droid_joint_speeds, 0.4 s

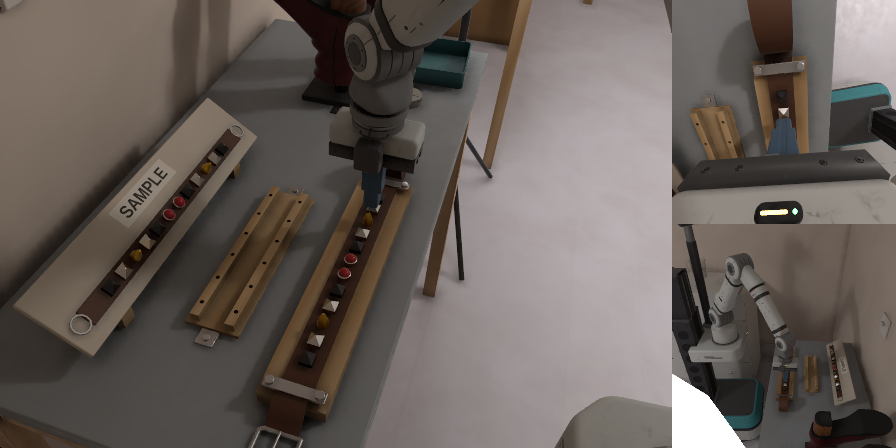R joints 44 30 109 0 40 51, 421 -354 58, 1 -1 -100, -100 10 -1, 0. Torso joints 403. Camera 329 241 586, 17 -70 -70, -97 -24 1

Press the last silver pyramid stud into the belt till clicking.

[0.03, 0.13, -0.03, 0.00, -0.09, -0.03, 1.00, 0.000]
